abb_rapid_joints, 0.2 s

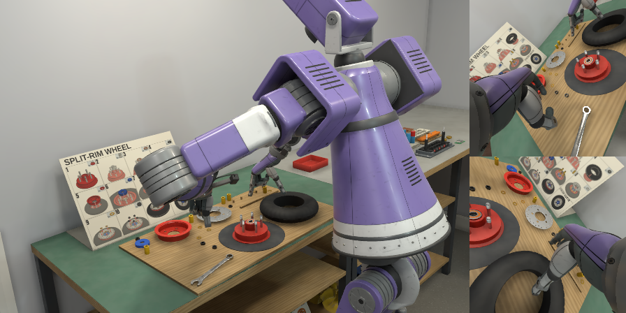R joints 65 51 -79 105 47 -52 32, 443 -152 81, -12 -7 -99, 86 49 -14, 71, tips 15 -12 123, 15 104 124, 6 44 75, -10 40 67. L joints 53 73 -73 129 35 -44 41, 357 195 122, 0 0 -100, -86 51 0, 19, tips 17 -23 107, 17 -70 108, 6 -44 75, -10 -41 66. Torso joints 516. Base. Camera -591 967 709, 69 -65 -31, -70 -71 -5
T_ROB_R: MoveAbsJ [65.5,50.9,-79.2,105.0,47.4,-52.3,31.7], vmax, fine, tool0;
T_ROB_R: g_MoveTo 70.7;
T_ROB_R: Set_thumb [15.0,-11.8,123.1];
T_ROB_R: Set_index [15.1,104.2,124.2];
T_ROB_R: Set_middle [6.0,43.6,75.3];
T_ROB_R: Set_ring [-9.7,39.8,67.1];
T_ROB_L: MoveAbsJ [53.5,72.6,-73.4,129.2,35.1,-44.3,40.6], vmax, fine, tool0;
T_ROB_L: g_MoveTo 19.3;
T_ROB_L: Set_thumb [17.1,-22.8,106.8];
T_ROB_L: Set_index [17.0,-70.3,107.8];
T_ROB_L: Set_middle [6.4,-43.8,74.7];
T_ROB_L: Set_ring [-10.4,-40.6,66.2];
Set_torso [515.9];
Set_base [0.0,0.0,0.0];

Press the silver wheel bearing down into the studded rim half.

T_ROB_R: MoveAbsJ [66.1,51.1,-79.1,106.2,48.0,-53.1,31.2], vmax, fine, tool0;
T_ROB_R: g_MoveTo 59.0;
T_ROB_R: Set_thumb [15.0,0.2,124.1];
T_ROB_R: Set_index [15.1,97.2,125.2];
T_ROB_R: Set_middle [6.0,43.6,74.8];
T_ROB_R: Set_ring [-9.6,39.6,67.0];
T_ROB_L: g_MoveTo 19.1;
T_ROB_L: Set_thumb [17.0,-22.6,106.8];
T_ROB_L: Set_index [17.0,-70.4,107.8];
T_ROB_L: Set_middle [6.4,-43.9,74.7];
T_ROB_L: Set_ring [-10.4,-40.7,66.2];
Set_base [0.0,0.1,0.0];
